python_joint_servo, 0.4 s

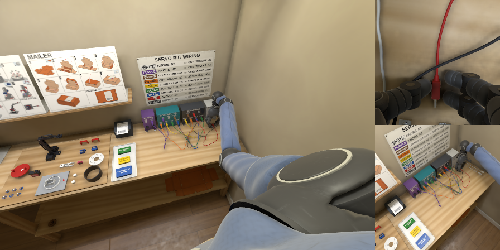R joints 30 20 35 58 -35 -94 -79, 782 -729 22, 1 0 -100, 28 96 0, 16, tips 0 -20 176, 15 19 178, -15 18 178. Torso joints 926. Base. Head -34 45. Camera 123 -52 944, 59 -39 -71, -55 -83 0
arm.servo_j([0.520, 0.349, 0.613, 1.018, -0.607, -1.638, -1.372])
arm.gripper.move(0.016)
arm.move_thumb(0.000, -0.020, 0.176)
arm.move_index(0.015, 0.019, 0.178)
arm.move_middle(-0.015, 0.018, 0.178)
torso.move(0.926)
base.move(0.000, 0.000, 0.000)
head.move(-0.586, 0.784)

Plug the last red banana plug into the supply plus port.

arm.servo_j([0.519, 0.350, 0.611, 1.012, -0.606, -1.632, -1.372])
arm.gripper.move(0.003)
arm.move_thumb(0.000, -0.014, 0.176)
arm.move_index(0.015, 0.012, 0.178)
arm.move_middle(-0.015, 0.011, 0.178)
head.move(-0.584, 0.784)
